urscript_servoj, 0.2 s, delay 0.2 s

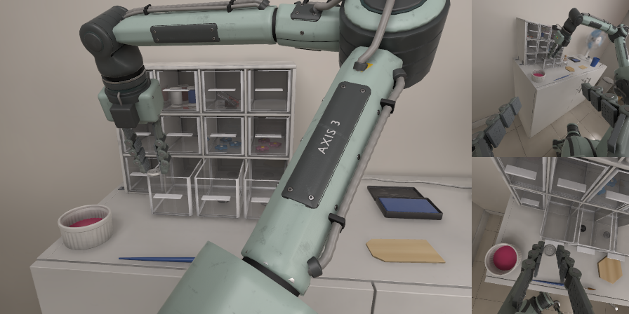R joints -8 128 25 108 107 -84 -104, 502 -399 136, 30 -29 -91, -71 -71 0, 27. L joints 57 30 -12 115 -75 85 12, 465 37 204, 7 -95 -32, -90 -20 40, 116. Torso joints 169. Camera -42 -172 339, 75 -58 -33, -62 -79 -2
servoj([-0.1404, 2.2375, 0.4417, 1.8931, 1.8592, -1.4617, -1.8125]) # right
rq_move(197) # right
servoj([1.0014, 0.5236, -0.2033, 2.0068, -1.3014, 1.4874, 0.2069]) # left
rq_move(0) # left
set_torso([0.169])

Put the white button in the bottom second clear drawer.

servoj([-0.1698, 2.2131, 0.4194, 1.7858, 1.8133, -1.4490, -1.9178]) # right
rq_move(221) # right
